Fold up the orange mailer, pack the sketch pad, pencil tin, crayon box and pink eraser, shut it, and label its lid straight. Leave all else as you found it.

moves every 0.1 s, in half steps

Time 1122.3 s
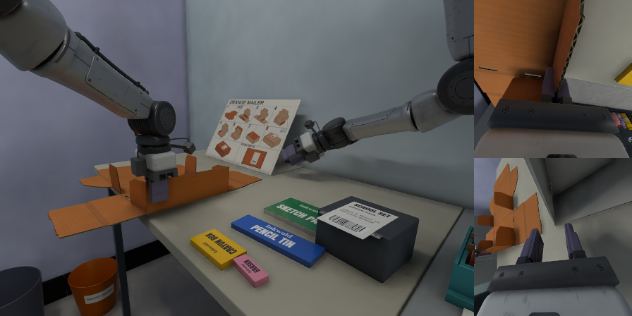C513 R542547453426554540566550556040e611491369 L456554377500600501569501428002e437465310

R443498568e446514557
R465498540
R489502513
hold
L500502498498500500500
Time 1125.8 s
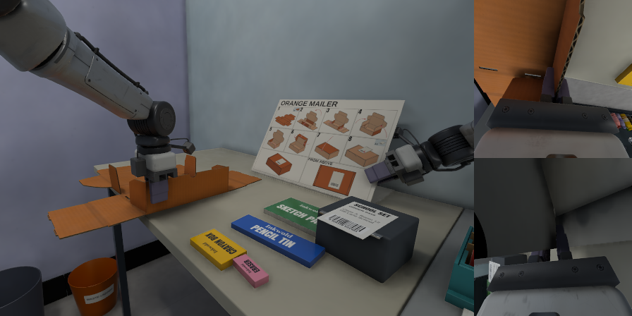C513 R586547400425554539565550558019e632465324 L456555377500600501569501428002e437465310

hold
hold
hold
hold
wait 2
R523494467
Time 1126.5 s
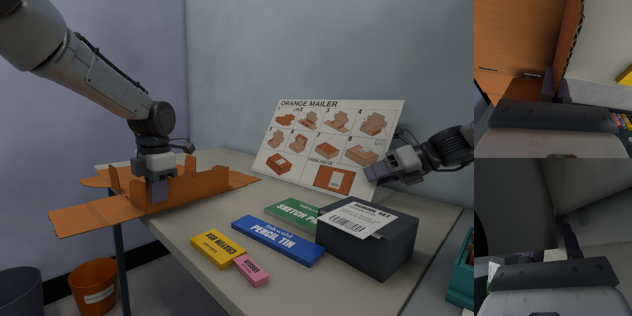C513 R586547399425553539565550558035e631465324 L456555377500600501569501428002e437465310

R539488434499500496500
R514476424498500484500 L501500498
R472468445499502473500
R461474475501502479500e529456483
R482488492e559472522
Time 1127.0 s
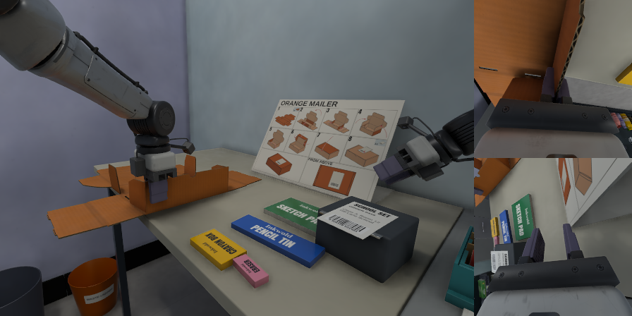C513 R585542386433563539572540557035e633454314 L455554377500600501569501428002e437465310

Re574482547
Re566486549
R500500498e560488549
Re549492546
Re541492541
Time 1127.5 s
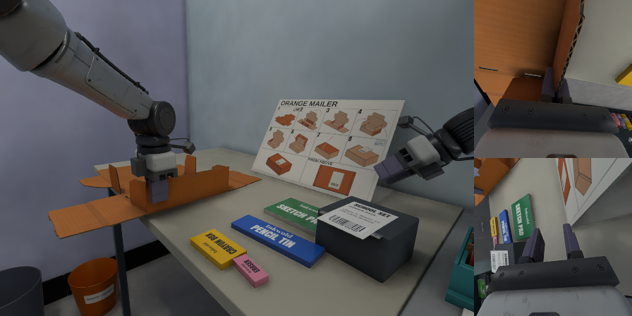C513 R585541386433563539572540557035e649450325 L456555377500600501569501428002e437465310

Re532494537
R492498500499500496465
R470492503499500486500
R450484506501500479500e566508640
R439478513501502473500e545526656
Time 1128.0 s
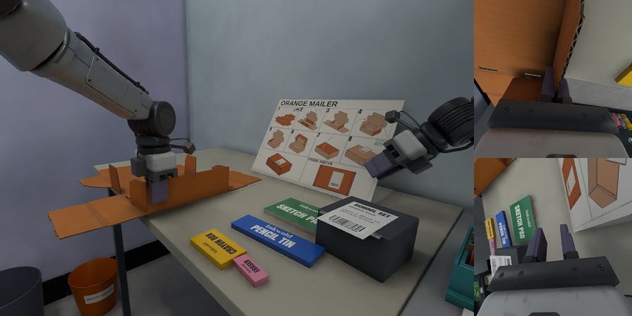C513 R579539387440570540576533556022e661450346 L456554377500600501569501428002e437465310

R430482516499502465500e506548641
R508500506501502498500 L507502502500500500500
L507500502500500500500
R504500499500500500500
hold
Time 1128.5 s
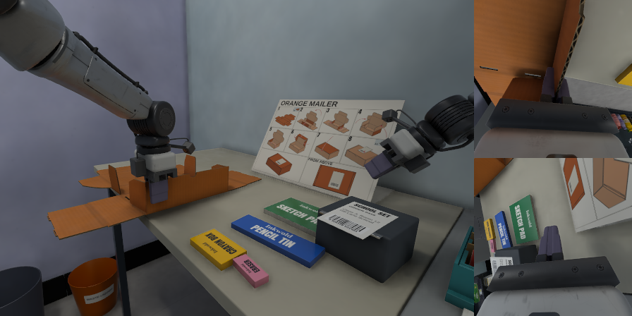C513 R579539387440570540576533556000e662451348 L456555377500600502569502428002e437465309

R503500503
L500500500
R497496503500500502500
R485492508501498506500
R469486508501494512500
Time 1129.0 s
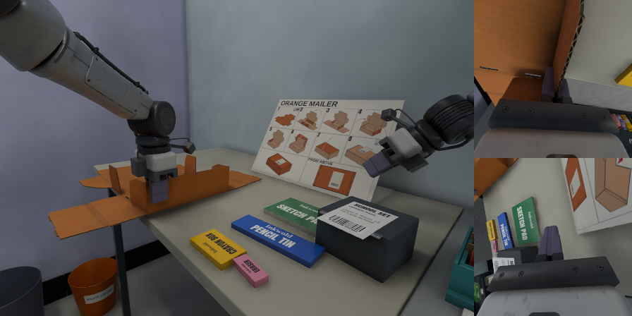C513 R577539387439569540575534556000e662451348 L456554377500600502569502428002e437465309

R451482508502492518500e489518505
R436474508502490524500e483524504
R423468505503486528500e478530503
R412460503501480531500
R405456499500476531500
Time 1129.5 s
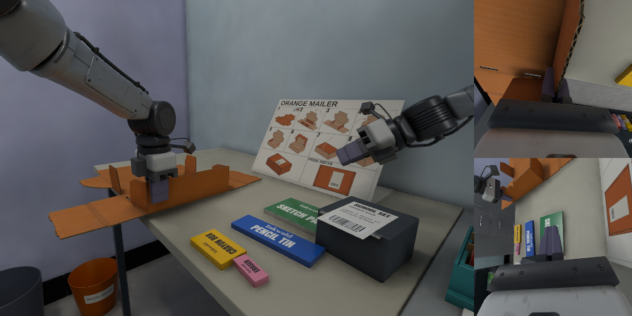C513 R558530388420551531557549566000e657458350 L456554377500600502569502428002e437465310

R402452494498472532500e466542511
R400452488497466528500e462546514
R403452483495462522500e456548515
R408460478495460514500e452550514
R416466478496458507500e447550519
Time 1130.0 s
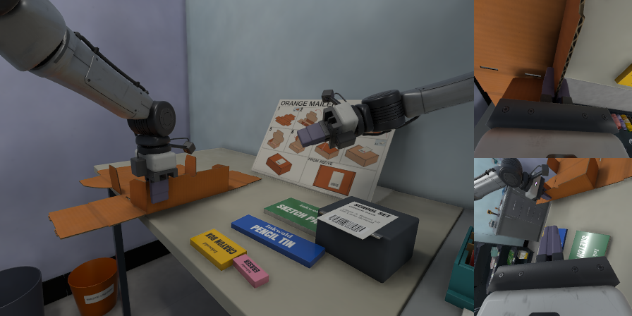C513 R533519384406535502524560577000e647469353 L456554377500600502569502428002e437465310

R425476482495460497500e444550522
R433486488497464486500e441548527
R442496498500470475500
R452502512502478467500
R461506526504486460500e434540531
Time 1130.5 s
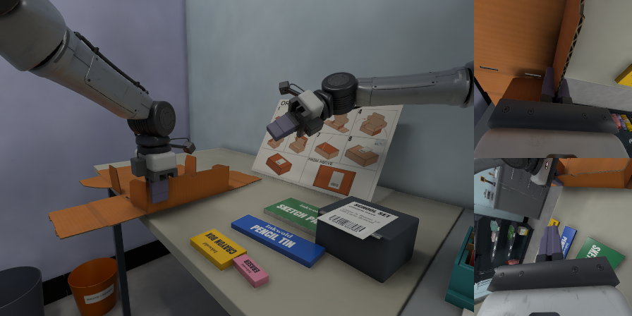C513 R518517384417551477514558580000e631482359 L456554377500600502569502428002e437465310

R469508541507498455500e435538535
R477506555509508452500e435534535
R482500566511520454500e434530533
R488492575514528455500e436524533
R493486578515536459500e437520530
